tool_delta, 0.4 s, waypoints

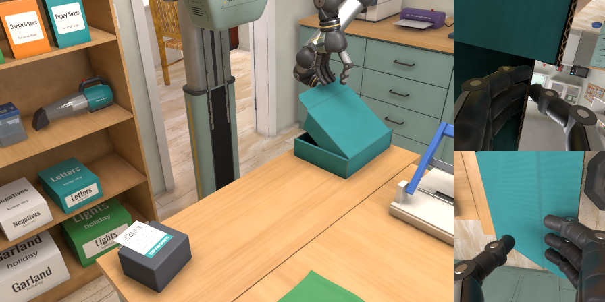R 300 473 1152, 13 98 -16, -65 21 73, 34, tips 0 -27 145, 23 25 147, 0 25 146, -23 25 147. L 377 603 1213, 56 29 -77, 77 15 62, 0, tips 0 8 143, 23 -7 145, 0 -9 146, -23 -11 146. Base. Camera 706, -4 52 85, 100 7 0

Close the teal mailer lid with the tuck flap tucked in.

R497515511500499500501t500500500i500500500m500500500r500499500 L500500500500500500500t500495498i500500500m500504498r500503499 B500500500
